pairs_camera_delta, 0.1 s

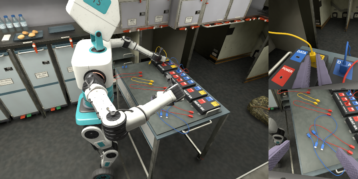R 173 63 954, -3 19 98, 100 -1 3, 128. L 325 -326 1713, 53 -11 84, 80 40 -45, 15. Base. Camera 1728, 1 -77 -64

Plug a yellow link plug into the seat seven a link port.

R: position x=+0 y=+0 z=+0 | L: position x=-1 y=+17 z=+14 rotation rx=-1.2 ry=-0.7 rz=+0.8 grip=-15 | base forward=+0 left=+0 turn_left=+0.0
